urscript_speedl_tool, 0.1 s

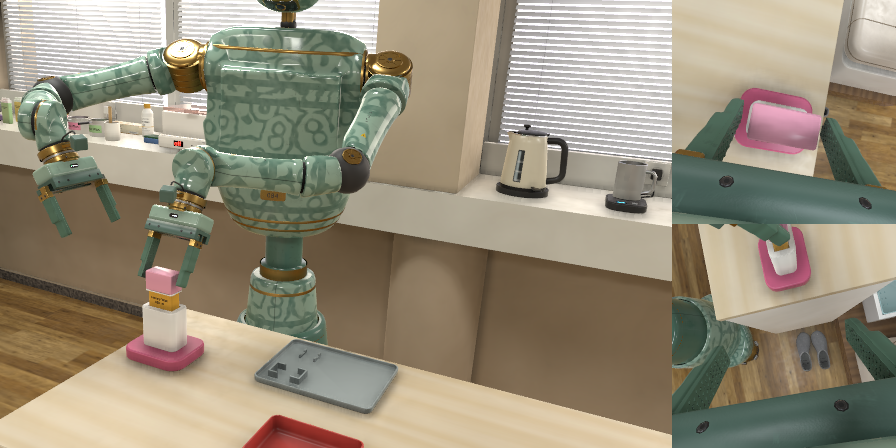R -448 339 1076, 45 87 -20, -41 0 -91, 110. L -287 404 988, -21 87 -45, -91 0 41, 74. Base. Camera 563, 2 28 96, 100 -6 0

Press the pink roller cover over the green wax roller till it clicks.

speedl(in_tool([0.000, 0.000, 0.000, 0.00, 0.00, 0.00]), a=5) # right
rq_move(0) # right
speedl(in_tool([-0.001, -0.003, -0.009, 0.00, 0.00, 0.00]), a=5) # left
rq_move(83) # left
set_base([0.000, 0.000, 0.00])
